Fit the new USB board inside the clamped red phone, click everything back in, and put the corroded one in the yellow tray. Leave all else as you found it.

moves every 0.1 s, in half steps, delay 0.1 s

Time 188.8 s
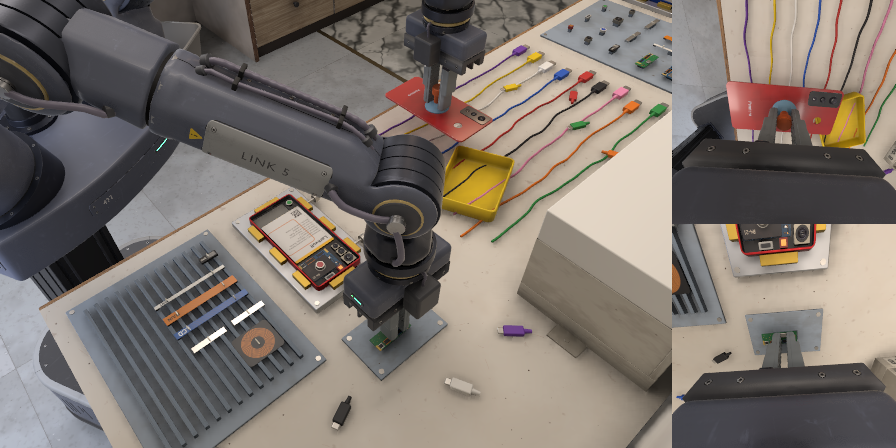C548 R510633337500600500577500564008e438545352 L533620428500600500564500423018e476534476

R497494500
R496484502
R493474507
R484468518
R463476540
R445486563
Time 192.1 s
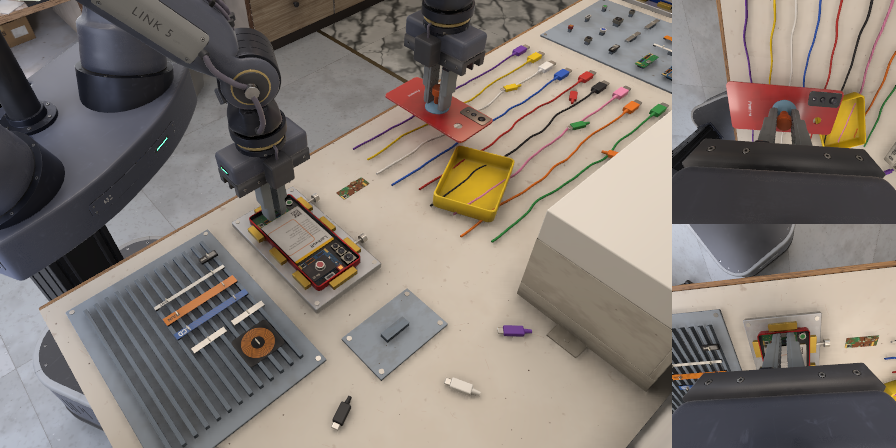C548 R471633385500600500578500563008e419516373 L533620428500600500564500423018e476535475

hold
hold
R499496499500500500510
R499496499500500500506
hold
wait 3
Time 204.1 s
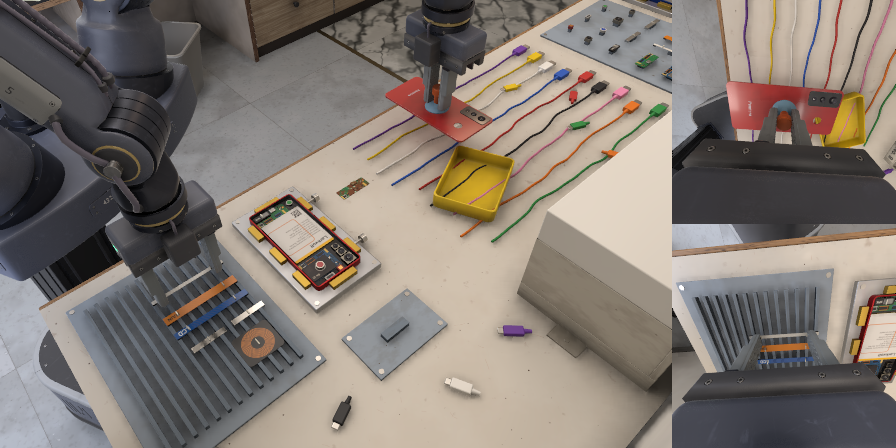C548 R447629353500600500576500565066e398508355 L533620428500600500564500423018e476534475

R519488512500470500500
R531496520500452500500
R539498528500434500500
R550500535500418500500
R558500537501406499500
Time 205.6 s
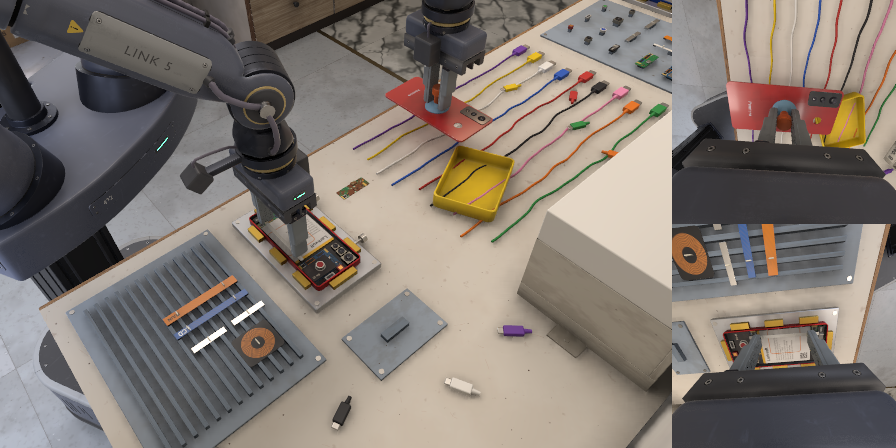C548 R475630371500600500437500577066e417522351 L533620428500600500564500423018e476534475

R497502500
hold
hold
R499504499
R499508499
R499512499
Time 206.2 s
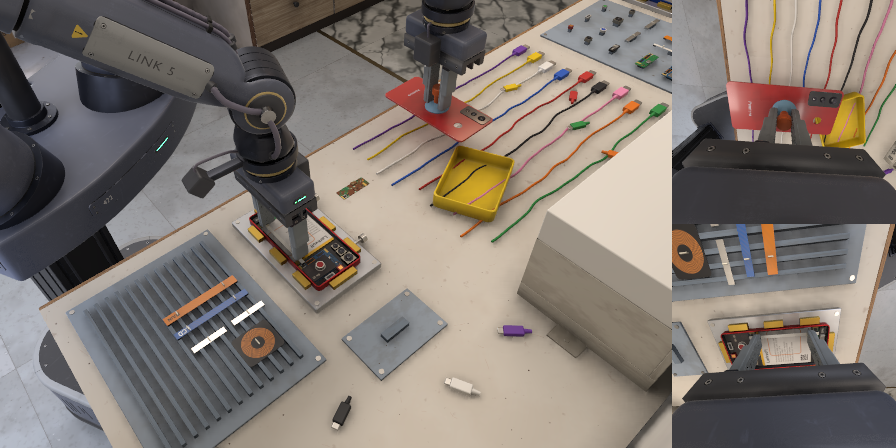C548 R475632371500600500437500577066e418522351 L533620428500600500564500423018e476534475

R497514500
R497514500
R497520500
hold
hold
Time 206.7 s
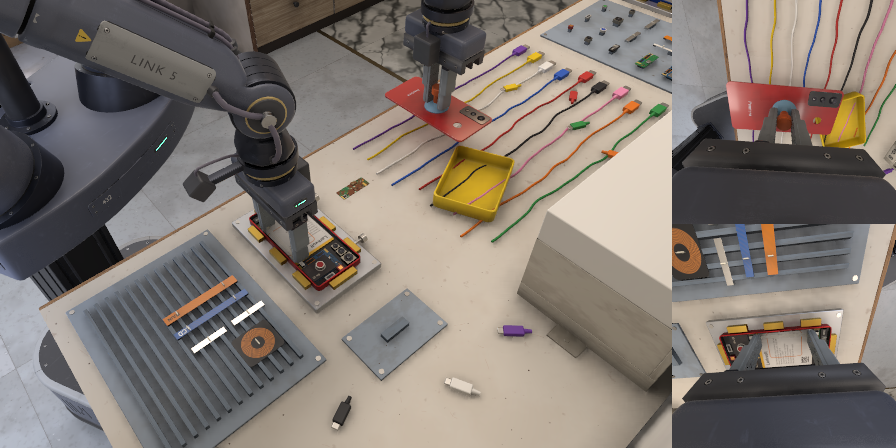C548 R475632371500600500437500577066e419523351 L532620428500600500564500423018e476535475

R497512500
R497504500
R497500500
R497498500
hold
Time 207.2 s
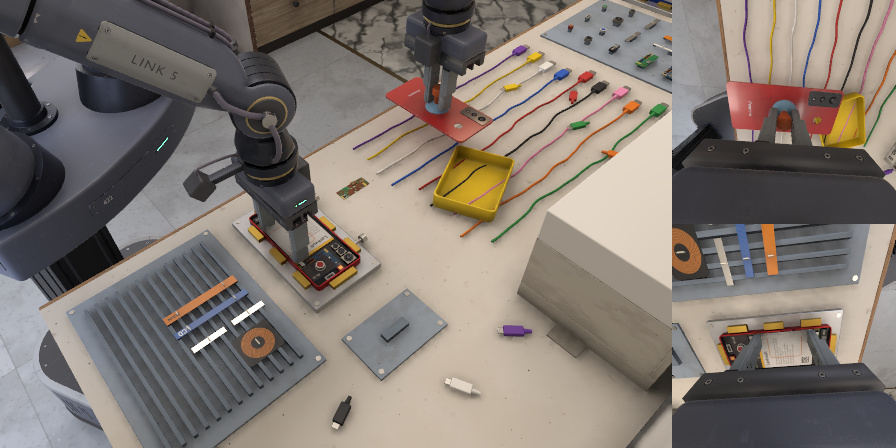C548 R475632371500600500437500577066e418522351 L533620428500600500564500423018e476535475

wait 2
R497496500
R497492500
R497490500
R497492500
R499498499
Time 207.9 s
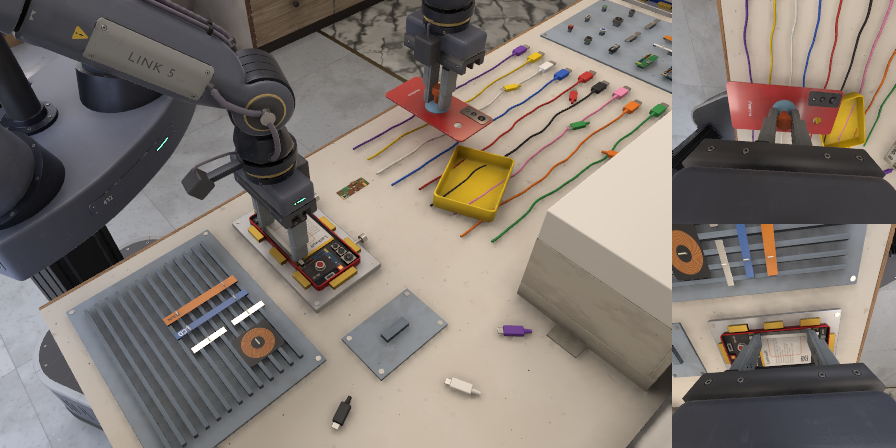C548 R475631371500600500437500577066e418522351 L533620428500600500564500423018e476534476

R499506499
R499514499
R497516500
R497516500
R497520500
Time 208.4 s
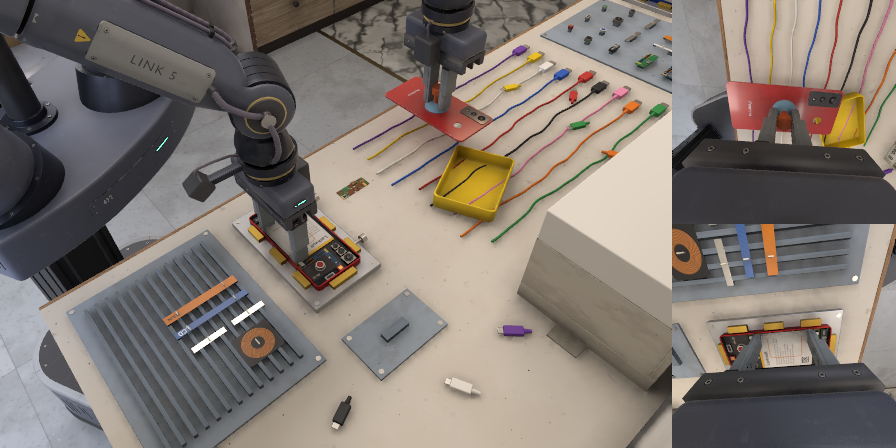C548 R475632371500600500437500577066e419522351 L532620428500600500564500423018e476534475

R497524500
R497526500
R497526500500500500500
R497524500
R497514500
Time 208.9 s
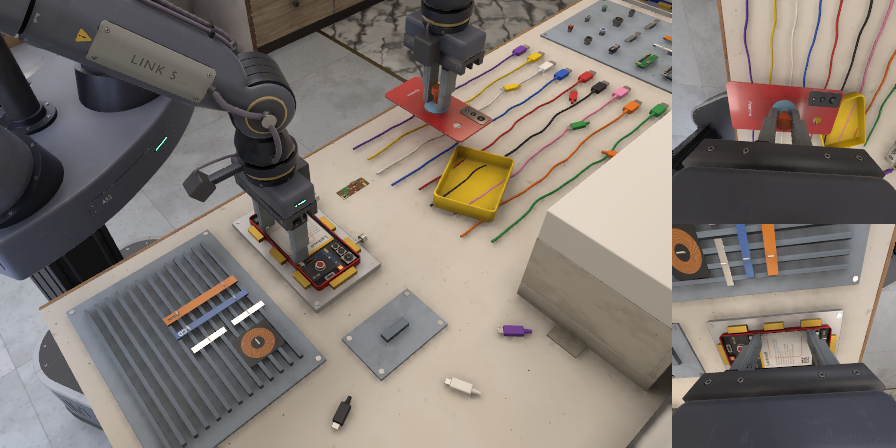C548 R475632371500600500436500577066e419523351 L532620428500600500564500423018e476535475

R497504500
R497500500
R497498500
hold
hold
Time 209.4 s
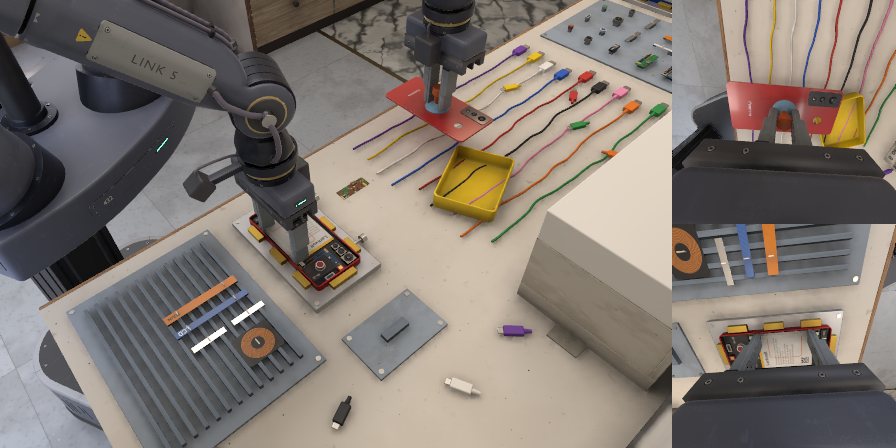C548 R475632371500600500436500577066e418522351 L533620428500600500564500423018e476535475

hold
R497494500
R497492500
R497492500
R500492500
R500498500
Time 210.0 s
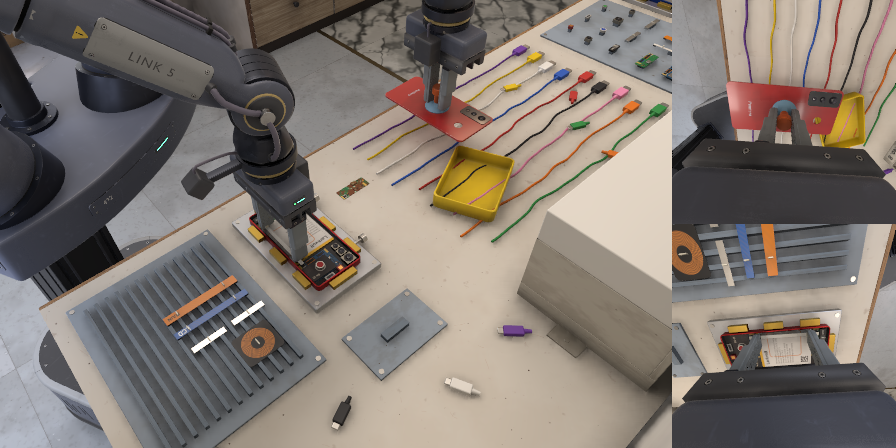C548 R475631371500600500437500577066e418522351 L533620428500600500564500423018e476534475

R497508500
R497514500
R499516499
R499518499
R499522499
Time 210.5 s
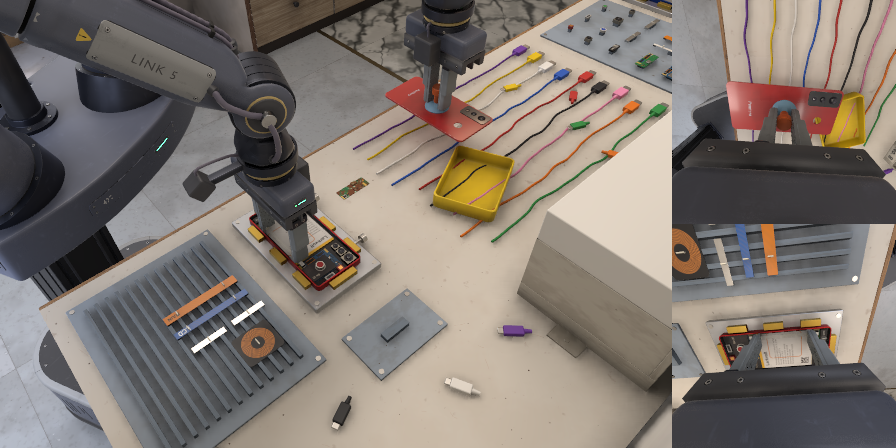C548 R475632371500600500437500577066e419522351 L532620428500600500564500423018e476534475

R497526500
R497528500
R497530500
R497528500
R497516500
R497504500
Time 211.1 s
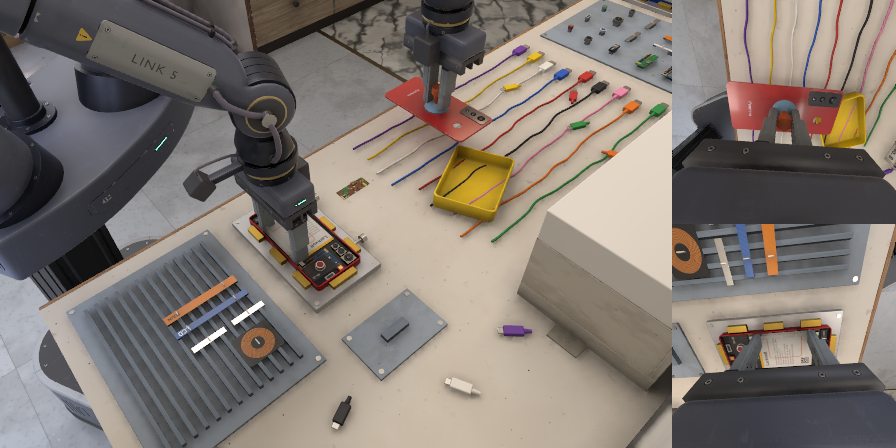C548 R475632371500600500436500577066e419523351 L533620428500600500564500423018e476535475

R497500500
R497498500
hold
hold
hold
R499496499
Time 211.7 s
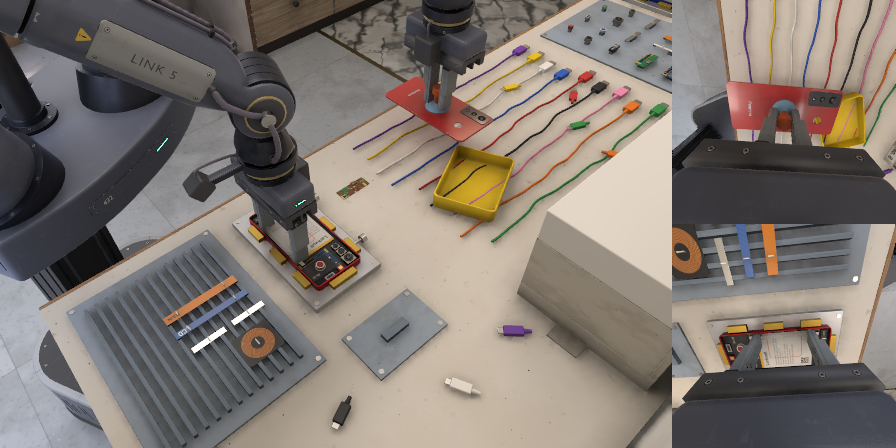C548 R475632371500600500436500577066e418522351 L533620428500600500564500423018e476534475

hold
hold
hold
hold
R497496500500500500510
R497496500500500500509
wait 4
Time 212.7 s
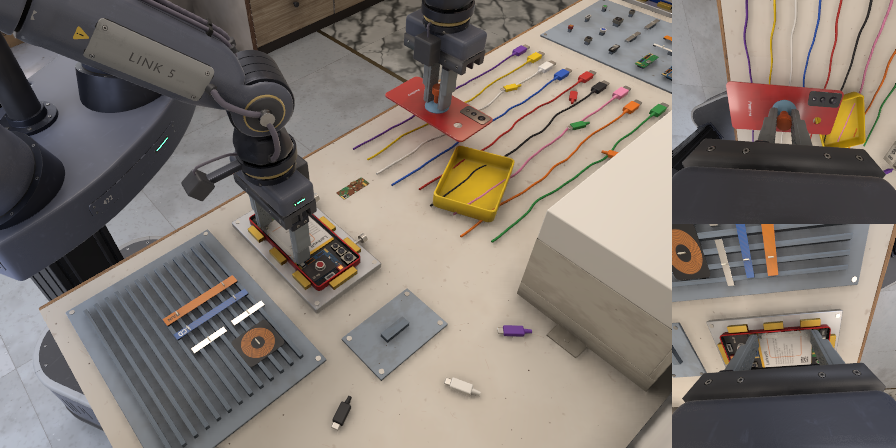C548 R475632371500600500436500577075e418522351 L533620428500600500564500423018e476534475

R499496499
R499488499
R497482500500502500500
R496478499500504500500
R491482495500512500500
R487490488500524500500
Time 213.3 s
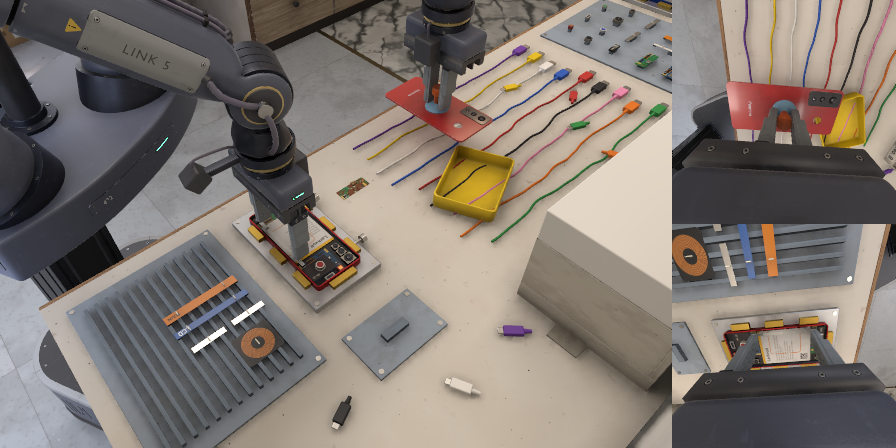C548 R474628371500600500438500579075e416520351 L533620428500600500564500423018e476534475

R478496480500540500500
R468498470500556500500
R457498461500574500500
R450500454500590500500
R447500451500598500500
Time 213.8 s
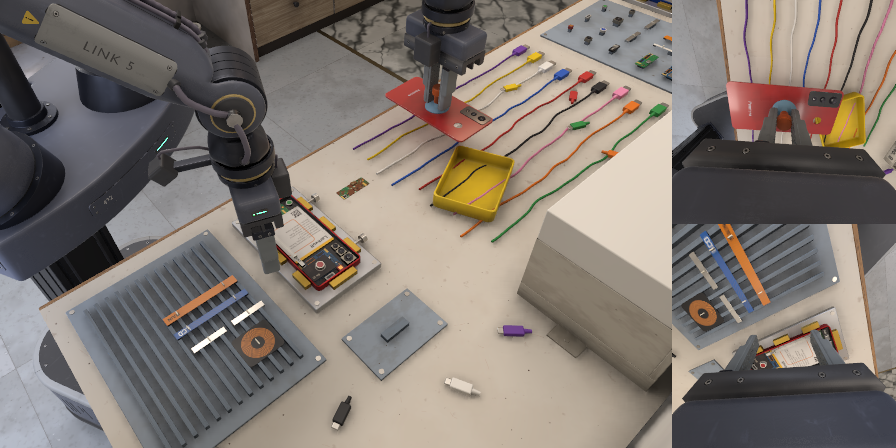C548 R467627363500600500485500599075e409515352 L533620428500600500564500423018e476534475

R445498450500600500500
R448498453500594500500
R456498459500580500500
R463500466500566500500
R473500476500548500500
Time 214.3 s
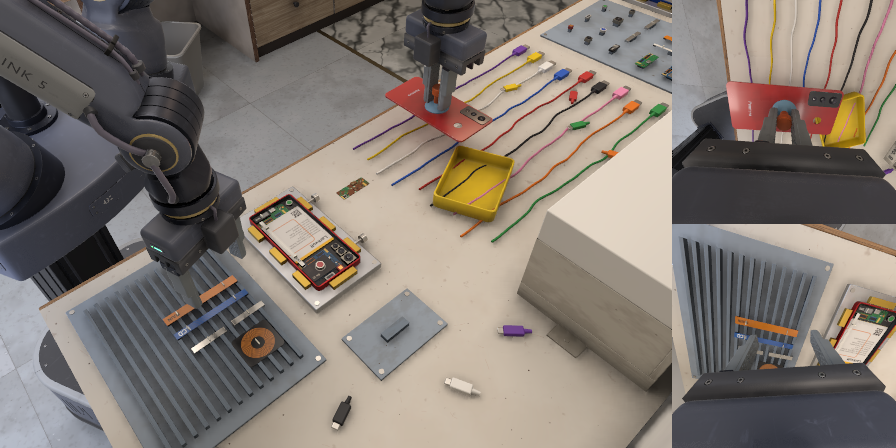C548 R455627352500600500558500582075e401511353 L533620428500600500564500423018e476534475

R484500485500530500500
R491502492500516500500
R494504497
R497504500
R499504501500500500500
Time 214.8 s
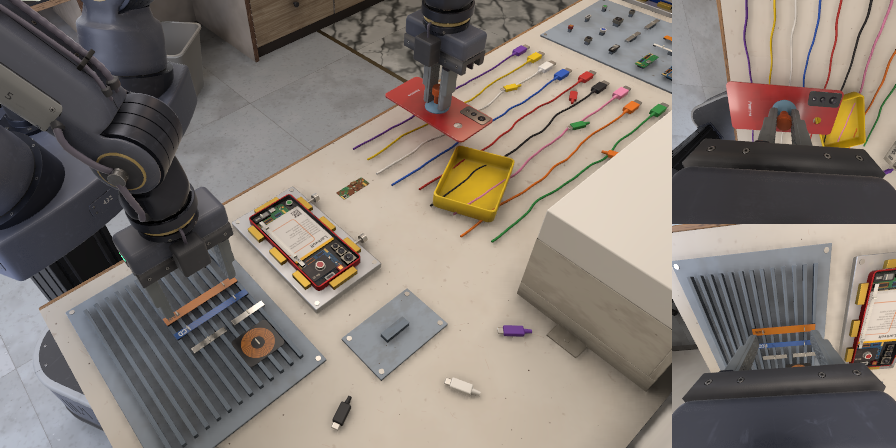C548 R451628348500600500577500563075e399510353 L533620428500600500564500423018e476535475

hold
hold
hold
R497510500
R499522499
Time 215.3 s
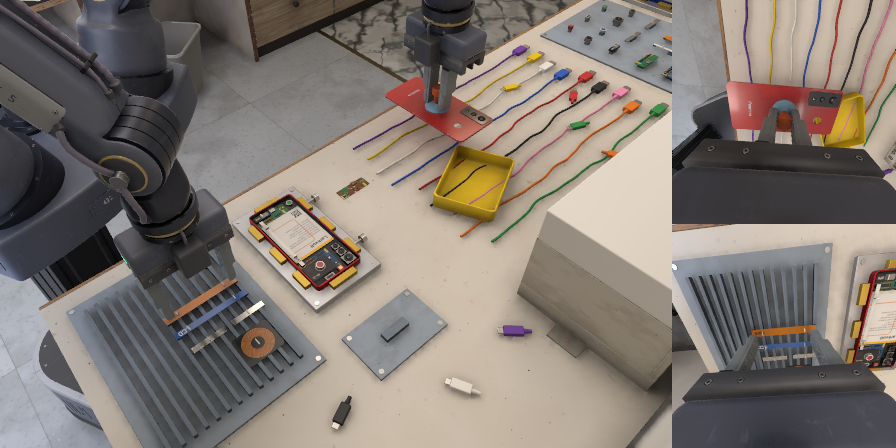C548 R451629348500600500577500563075e400510353 L533620428500600500564500423018e476534475

R499520499
R497512500
hold
hold
hold
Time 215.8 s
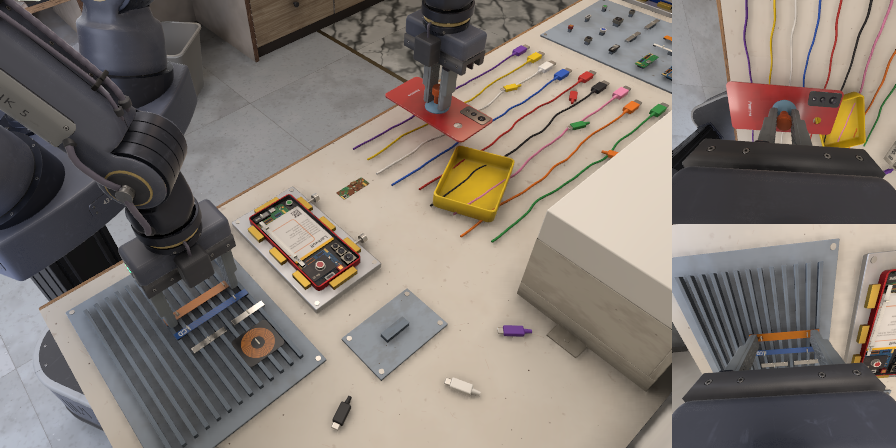C548 R450633348500600500577500563075e403511353 L533620428500600500564500423018e476534475

R500500500500500500487
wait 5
R499500501500500500494
hold
hold
R497494500
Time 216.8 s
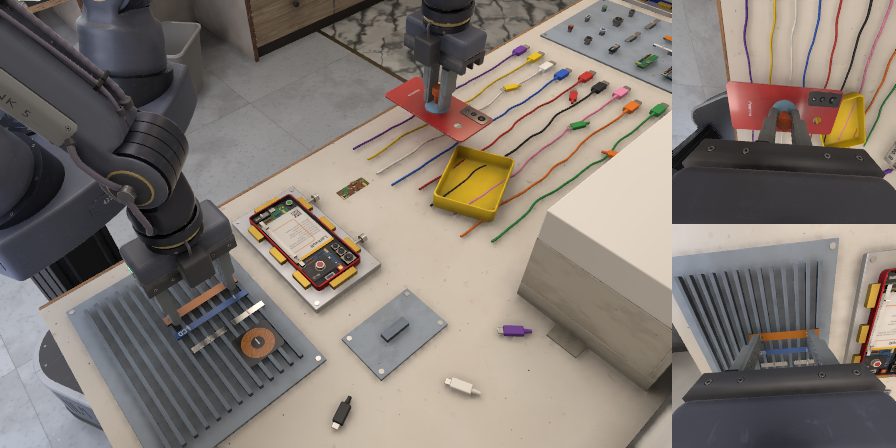C548 R451633348500600500577500563066e403512353 L533620428500600500564500423018e476534475

R497486500
R499476501500498500500
R502470504500494500500
R509478511500482500500
R516488518500468500500
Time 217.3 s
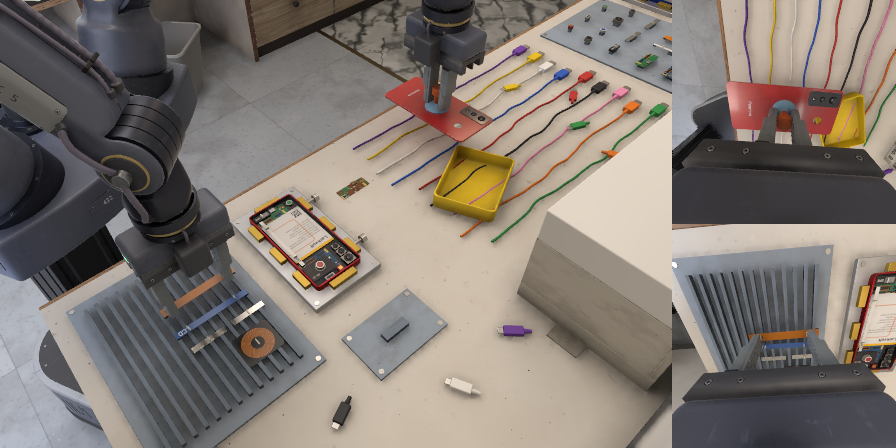C548 R451628349500600500573500568066e400510353 L533620428500600500564500423018e476534475

R528496526500452500500
R537498537500434500500
R547500546500418500500
R553500554500406500500
R555500556501400499500
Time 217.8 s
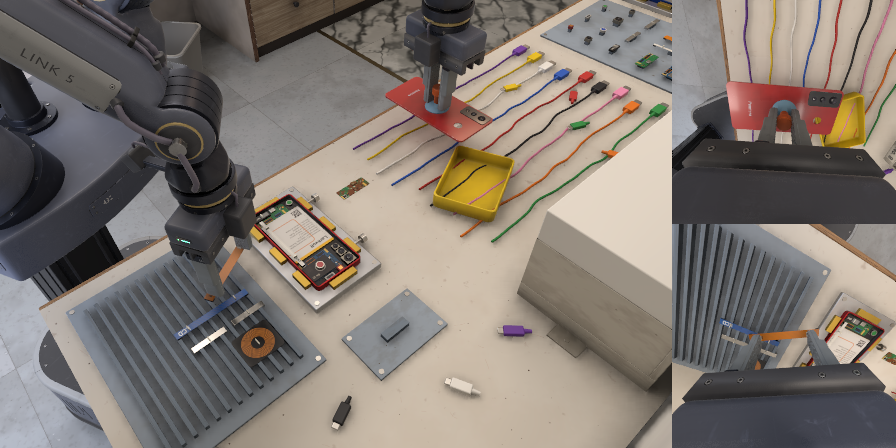C548 R461627358499600500526500597066e405512353 L533620428500600500564500423018e476534475

R555498553500402497500
R550498549500412497500
R543498542500426500500
R530500530500444500500
R521502522500458500500
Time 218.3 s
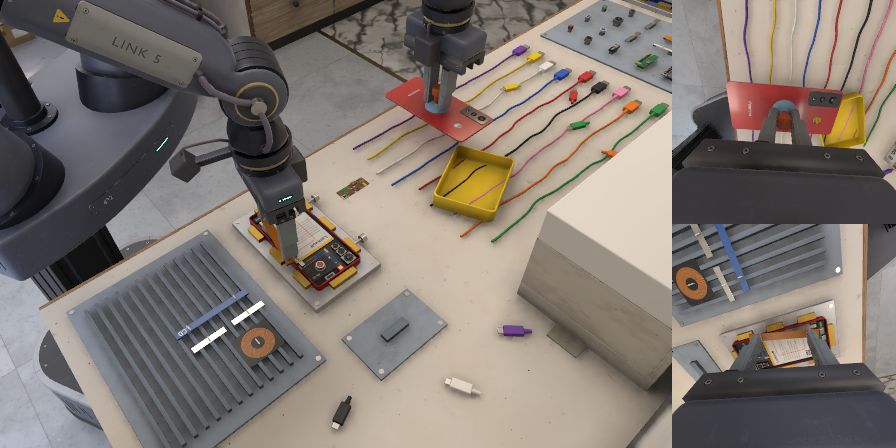C548 R475627371500600500446500584066e416520352 L533620428500600500564500423018e476534475

R510508512501476499500
R503514506501490499500
R500512503
R499508501
Re505506494
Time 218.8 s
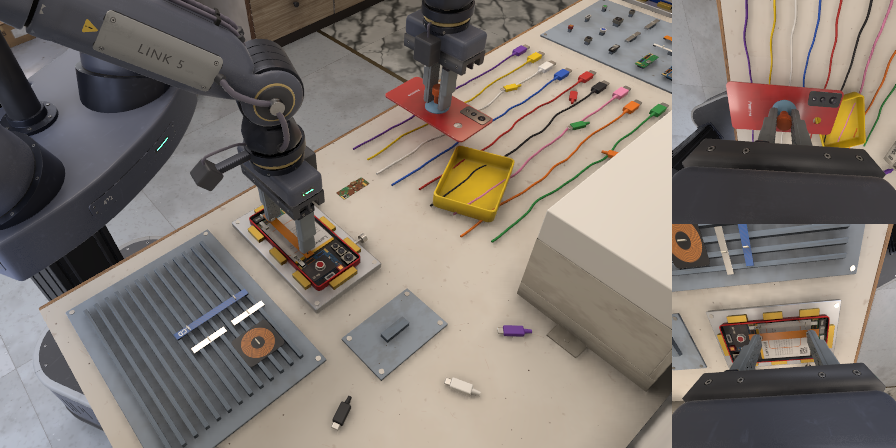C548 R477630373500600500436500577066e419522352 L533620428500600500564500423018e476534475

hold
hold
hold
R499504499
R499510499
R497512500
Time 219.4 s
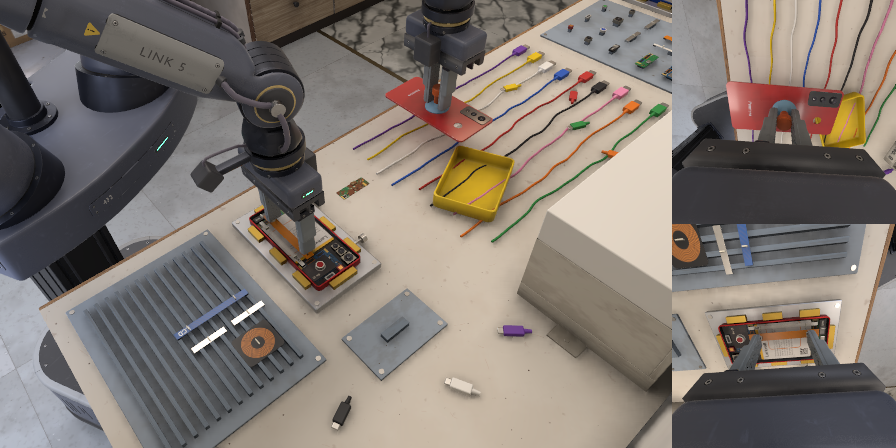C548 R477631373500600500436500577066e420523351 L533620428500600500564500423018e476534475

R497512500
R497514500
R497518500499500501500
R497518500
hold
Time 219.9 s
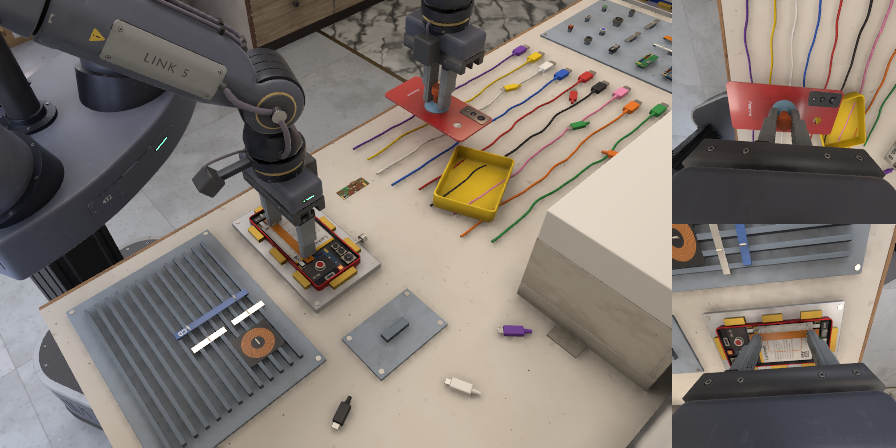C548 R477632373500600500437500577066e421524352 L532620428500600500564500423018e476534475

R497510500
R497502500
R497498500
R497496500
hold
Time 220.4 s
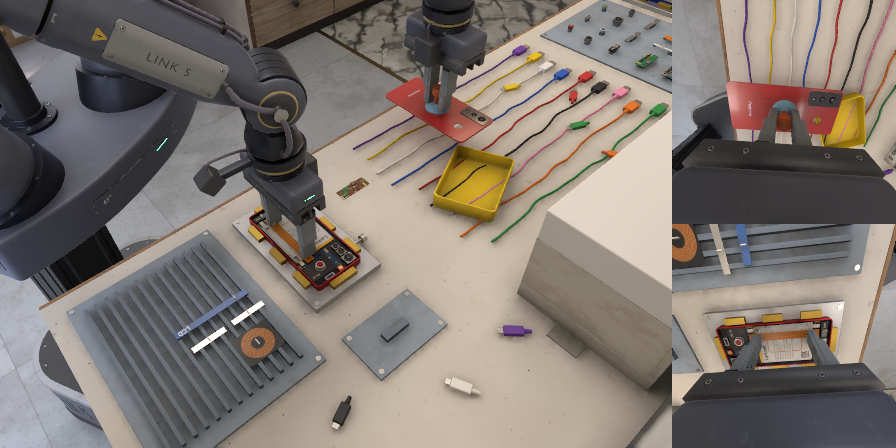C548 R477632373500600500436500577066e420524352 L533620428500600500564500423018e476534475

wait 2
R497490500
R497486500
R497480500
R499484499
R499486499500502500500
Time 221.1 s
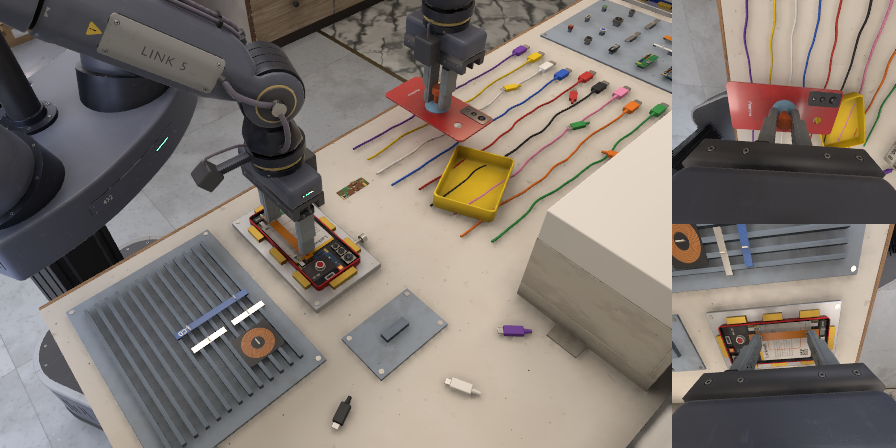C548 R477630373500600500437500577066e419522352 L533620428500600500564500423018e476534476

R496486496500506500500
R487488491500518500500
R479494484500532500500
R471498473500548500500
R459498462500564500500
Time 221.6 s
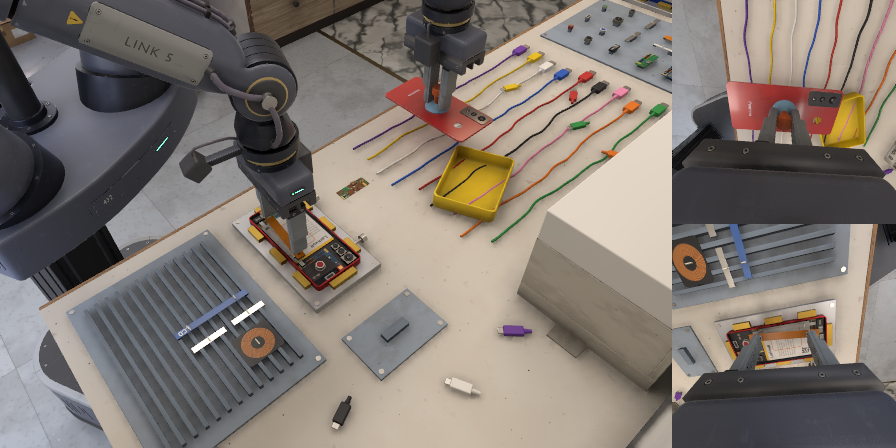C548 R474628370500600500451500587066e415519352 L533620428500600500564500423018e476534475

R450498454500582500500
R444498449500592500500
R442500444500598500500
R444500446500596500500
R447498451500588500500
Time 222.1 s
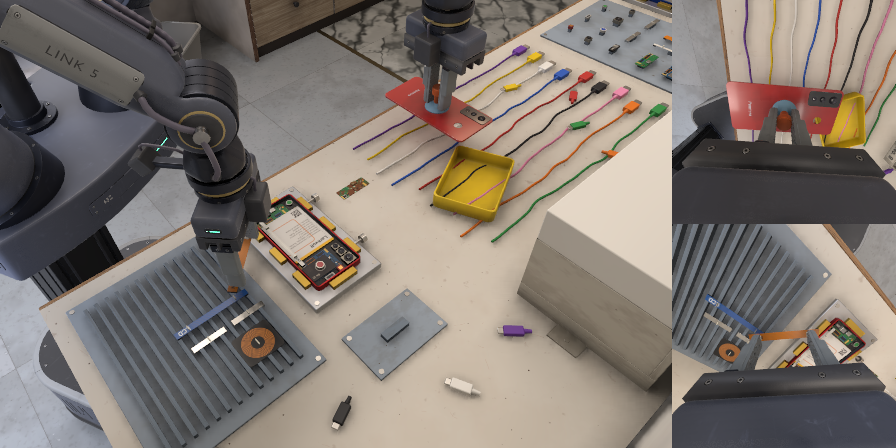C548 R462627359500600500521500598066e406513352 L533620428500600500564500423018e476534475

R454498458499576501500
R466500469499556501500
R476504478500540500500
R485514489500522500500
R491524495500510500500
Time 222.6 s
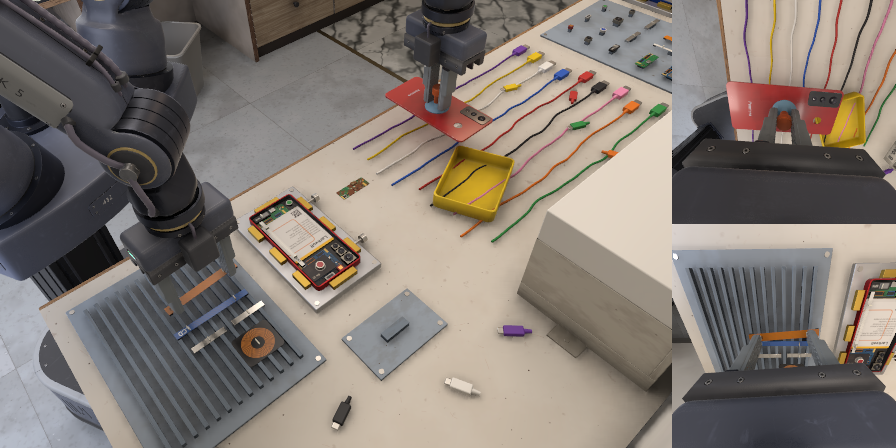C548 R451628348500600500575500566066e401510353 L533620428500600500564500423018e476534475

R497524497
R497516500500500500510
R499508501499500499509
hold
R499500501500500500500
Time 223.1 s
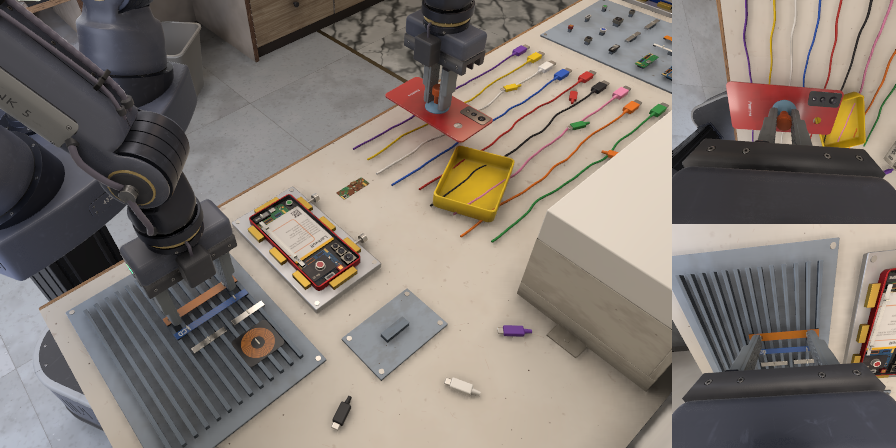C548 R451633348500600500577500564069e403512352 L533620428500600500564500423018e476534475

hold
hold
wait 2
R497490500
R497482500
R499478501500498500500
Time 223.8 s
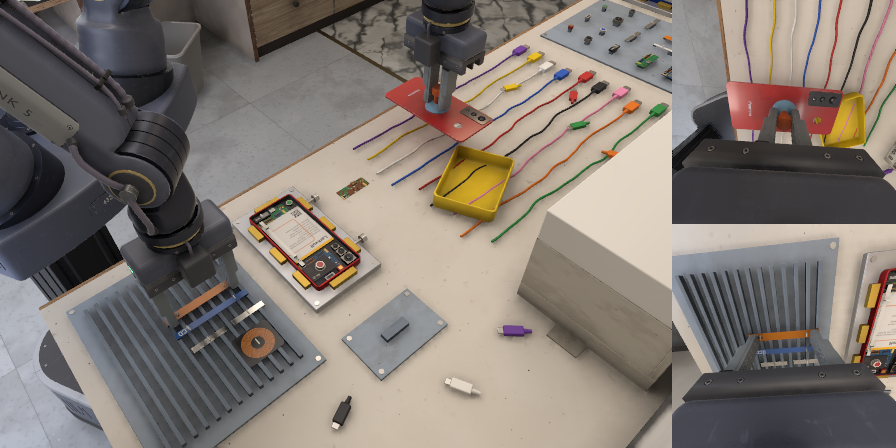C548 R451632348500600500577500564075e403511353 L533620428500600500564500423018e476534475

R503478503500494500500
R507484510500482500500
R515490516500468500500
R525496526500450500500
R534500534500436500500
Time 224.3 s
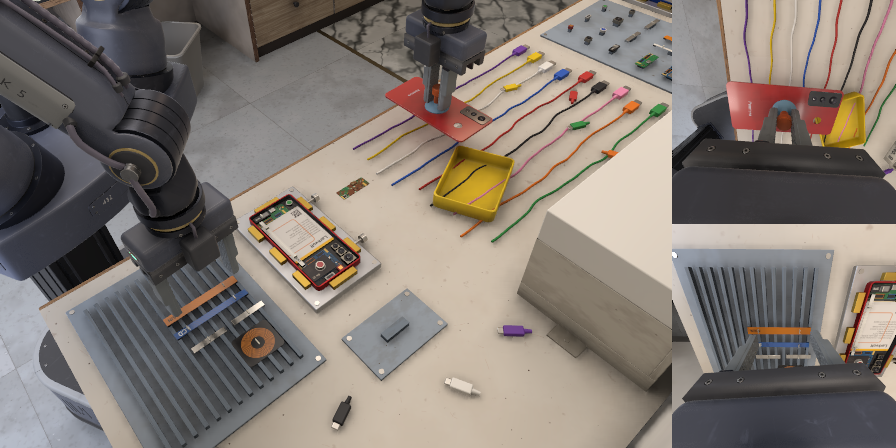C548 R453628351500600500565500576075e402511353 L533620428500600500564500423018e476534475

R541500544501418499500
R547498549500406500500
R550498552500402500500
R549500550500404500500
R543500545501414499500
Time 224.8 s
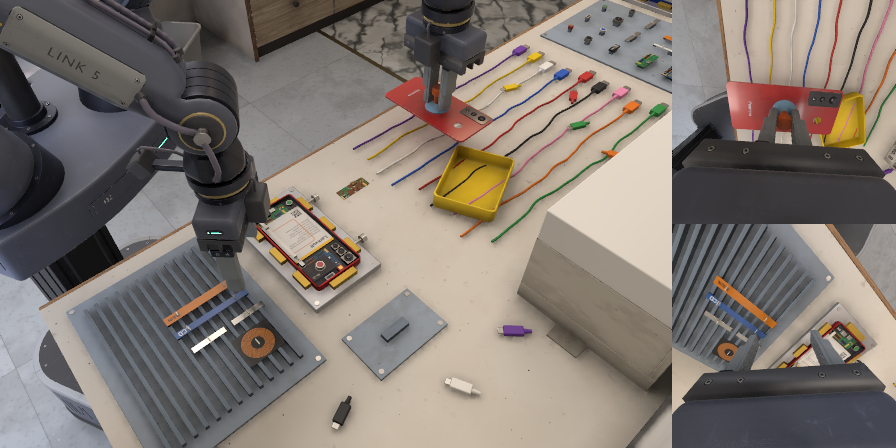C548 R466628363499600500490500599075e411516351 L533620428500600500564500423018e476534475

R537498537501426499500
R528498529501442499500
R519502520500460500500
R510508512500478500500
R503512506500490500500
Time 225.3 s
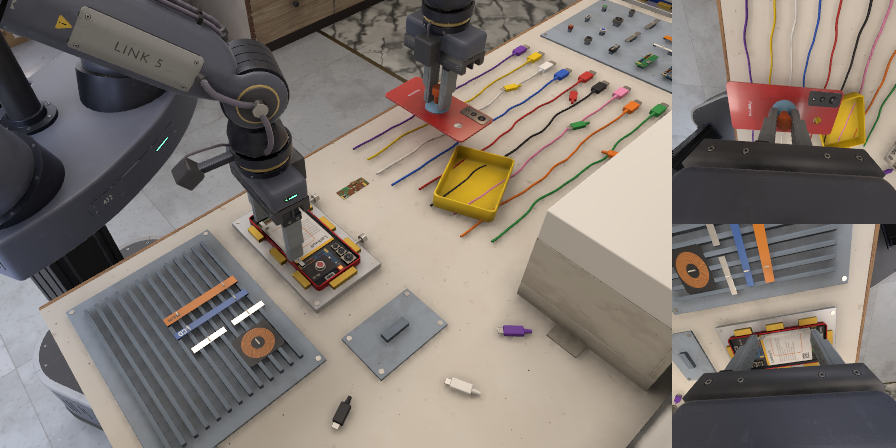C548 R474628371499600500439500579075e417521351 L533620428500600500564500423018e476534475

R499514501
R499514499
R499510499
R497506500499500499487
R497504500
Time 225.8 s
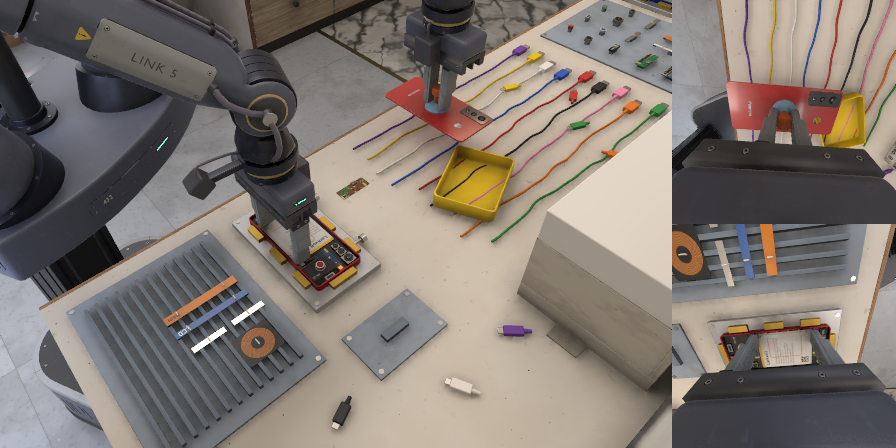C548 R475632371499600500437500578075e419522351 L533620428500600500564500423018e476534475

hold
hold
hold
hold
R497500500501502499494
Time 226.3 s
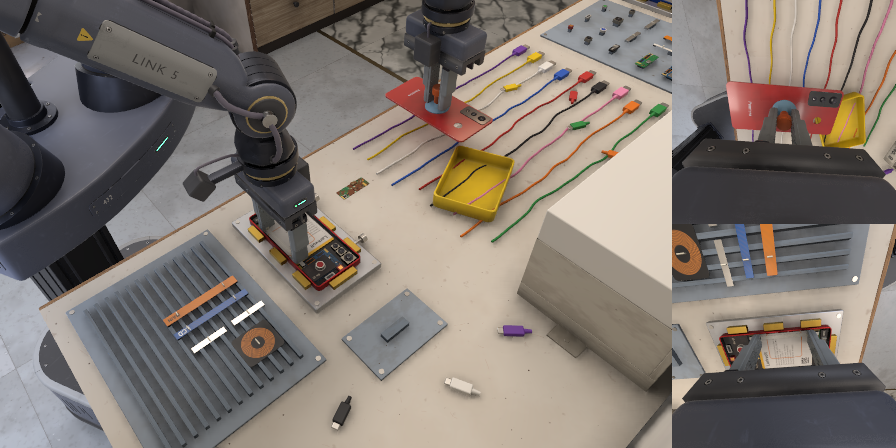C548 R475632371500600499437500578066e419522351 L533620428500600500564500423018e476534475

hold
hold
R497494500
R497488500
R499482501
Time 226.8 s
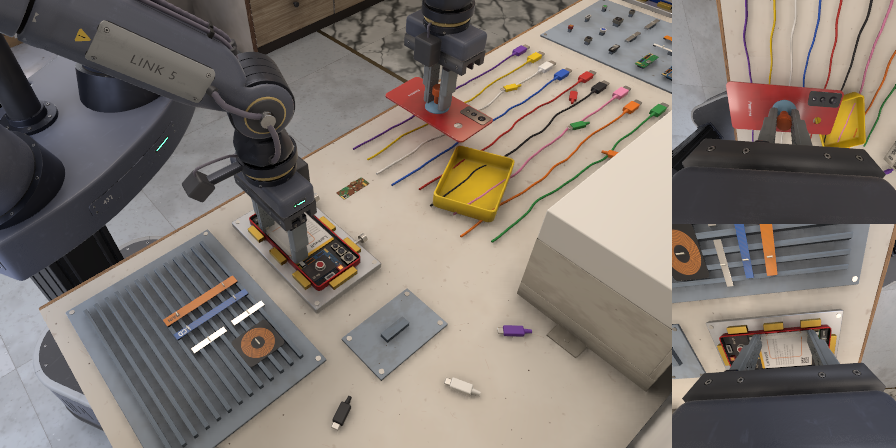C548 R475631371500600500437500578066e418522351 L533620428500600500564500423018e476534475

R500486500
R499490499
hold
hold
hold
R499506501500498500500
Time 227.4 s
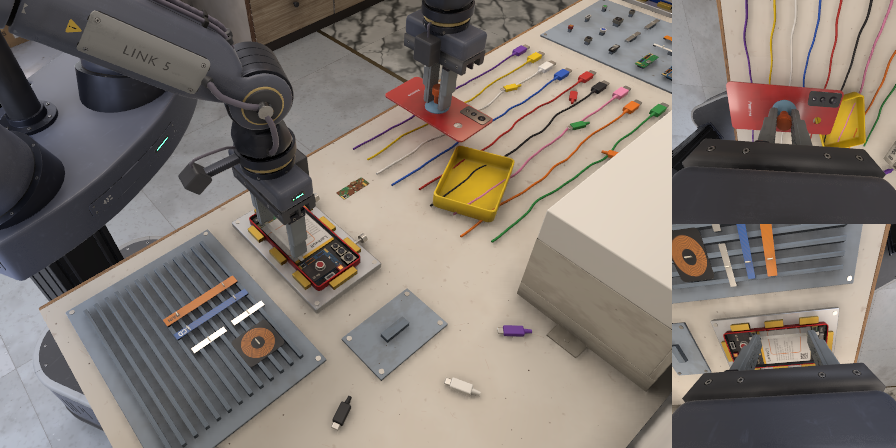C548 R475629371500600500438500578066e417521351 L533620428500600500564500423018e476534475

R499510501500496500500
R499510499
R499508499
R497510500
R497514500
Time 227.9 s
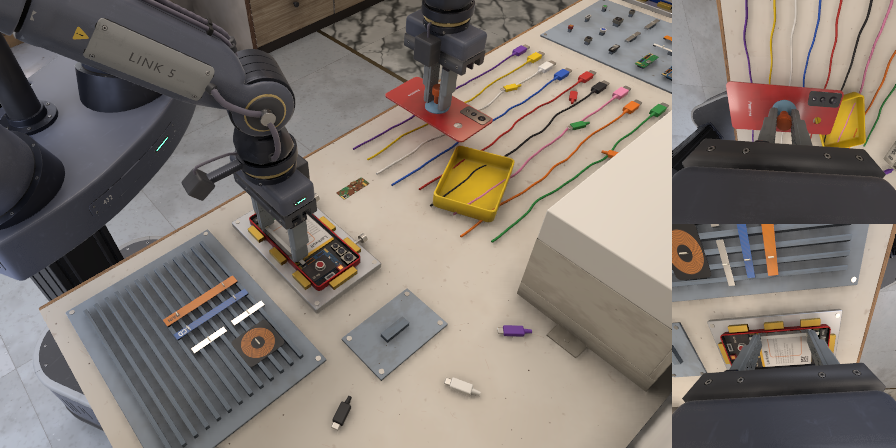C548 R475632371500600500436500577066e418522351 L533620428500600500564500423018e476534475

R497514500
R497518500
R497520500
R497522500
hold
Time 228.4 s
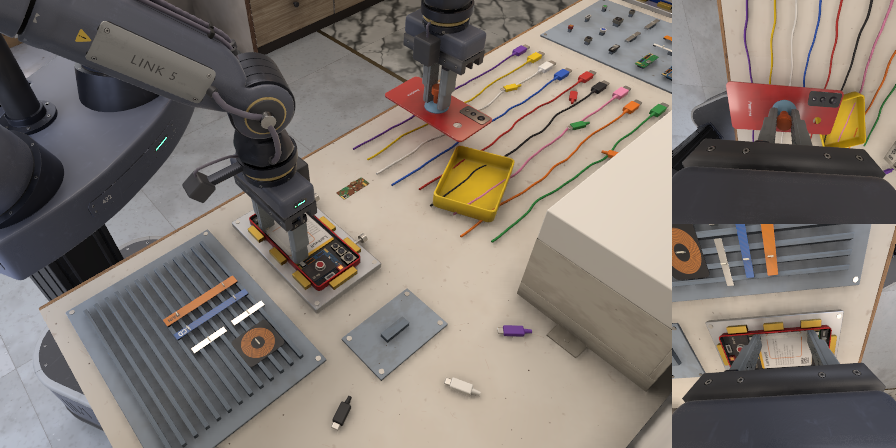C548 R475632371500600500436500577066e419523351 L532620428500600500564500423018e476534475

R497520500
R497512500
R497502500
R497498500
R497496500
hold
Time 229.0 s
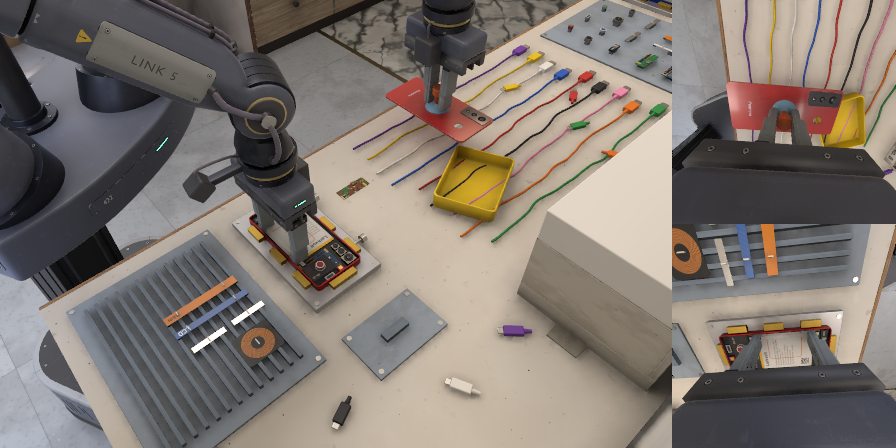C548 R475632371500600500436500577066e419522351 L533620428500600500564500423018e476535475

hold
hold
R499496501500500500510
R499496501500500500509
hold
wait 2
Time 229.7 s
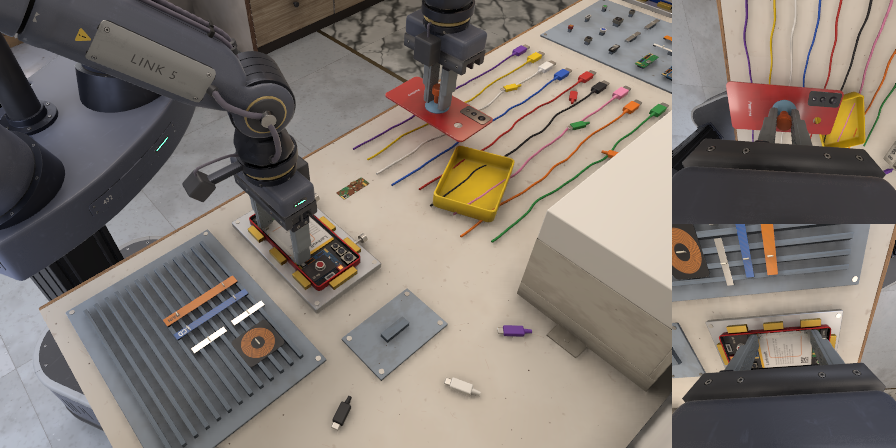C548 R475632371500600500436500577075e418522351 L533620428500600500564500423018e476534475

hold
hold
R499492499
R499484499
R496478499500502500500
R494478497500508500500
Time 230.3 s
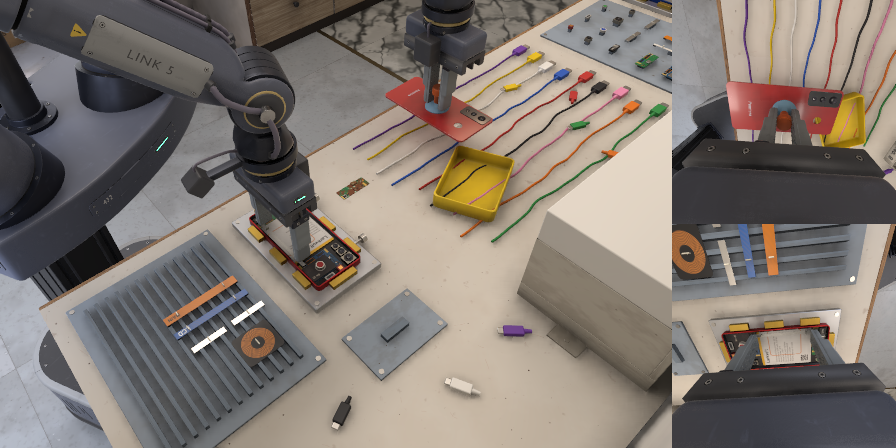C548 R475629371500600500437500577075e417521351 L533620428500600500564500423018e476534475

R488486492500518500500
R482492484500530500500
R472496474500548500500
R462498465500566500500
R453500457500582500500
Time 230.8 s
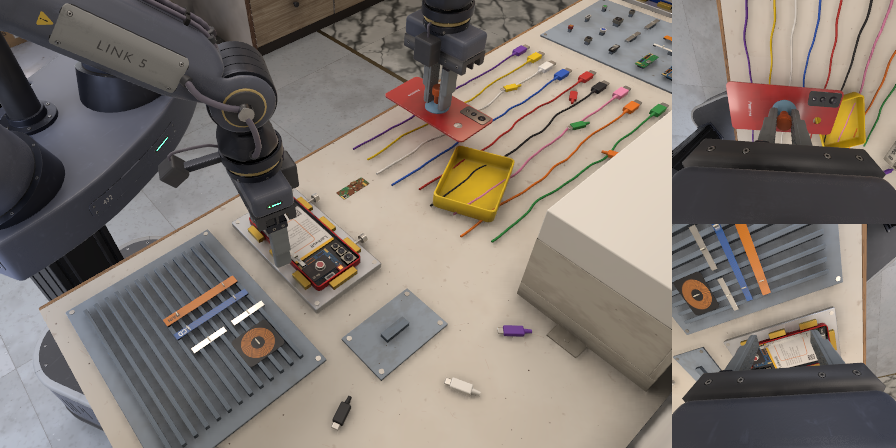C548 R470627367500600500461500592075e413518351 L533620428500600500564500423018e476534475

R448500450500596500500
R447498451500598500500
R447498451500596500500
R453500457501586501500
R460500463501574501500
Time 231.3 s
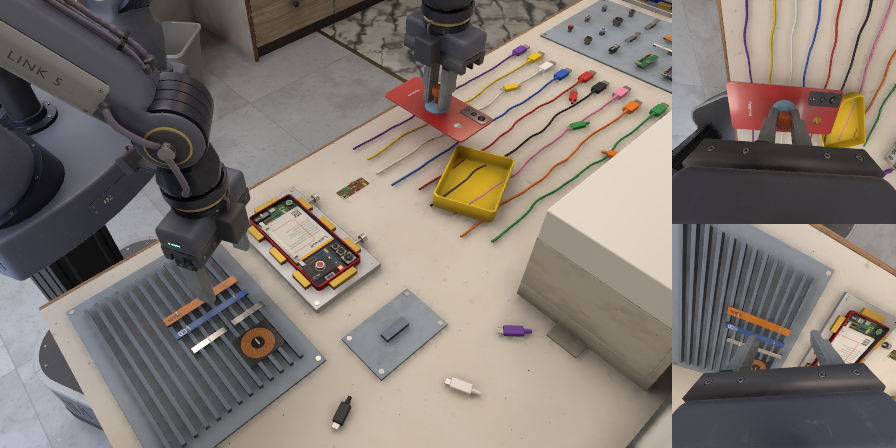C548 R457627354500600500545500589075e404512352 L533620428500600500564500423018e476534475

R469498472499556501500
R478498480499538501500
R487502488500522500500
R494504495500510500500
R496504499
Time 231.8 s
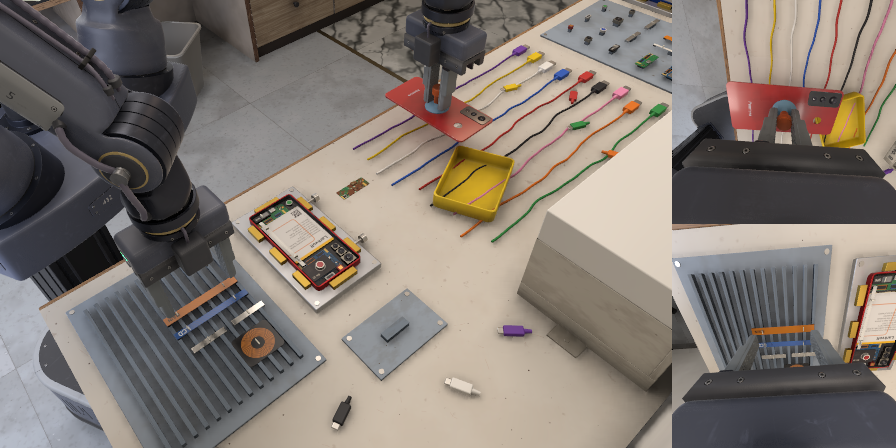C548 R451628348500600500577500564075e400510353 L533620428500600500564500423018e476534475

R497504500
hold
hold
hold
R499512501
R499524501e518512492
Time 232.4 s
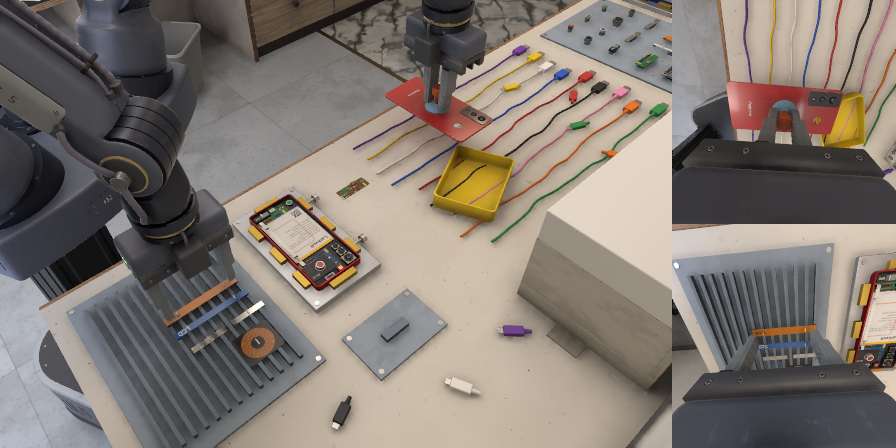C548 R451629348500600500577500564075e400510353 L533620428500600500564500423018e476534475

R497522500e517512491
R499512499
hold
hold
R499500501499500499487
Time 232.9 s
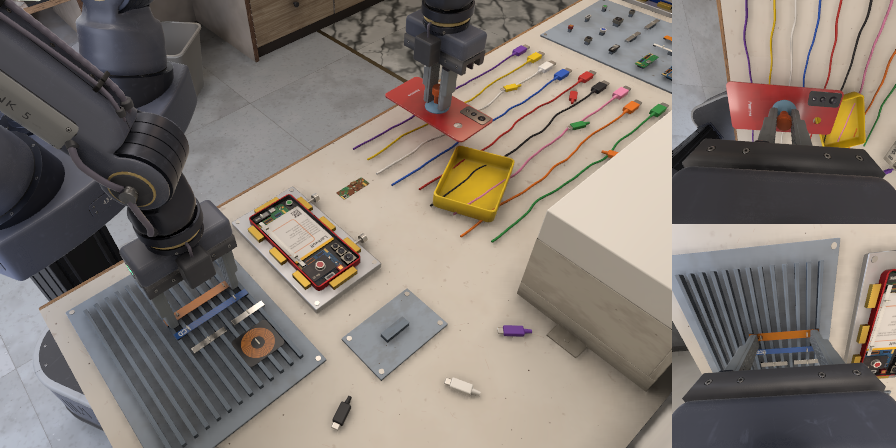C548 R451633348500600500577500564075e403512352 L533620428500600500564500423018e476534475

hold
hold
R497500500
hold
hold
